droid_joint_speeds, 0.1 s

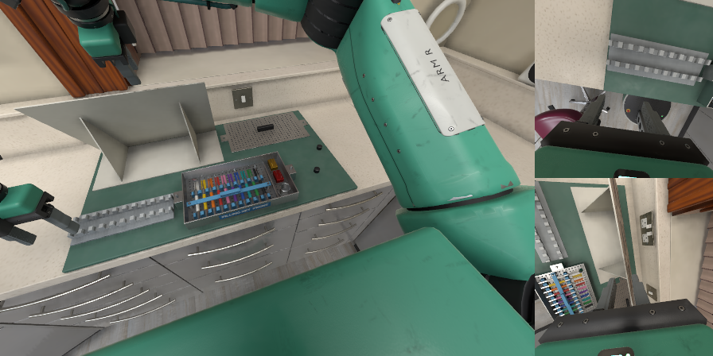R joints 118 0 -92 73 -89 88 -18, 643 120 333, 46 0 -89, 89 1 46, 29. L joints 128 74 -121 130 -80 88 52, 420 351 134, 0 0 -100, 0 -100 0, 68. Torso joints 624. Base. Camera 127 -21 510, 60 -20 -77, -31 -95 0

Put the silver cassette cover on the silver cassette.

[-0.05, 0.55, 0.05, 0.37, 0.15, 0.09, -0.17, 0.74, 0.00, 0.00, 0.00, 0.00, 0.00, 0.00, 0.00, 0.38, 0.000, 0.000, 0.000, 0.00]
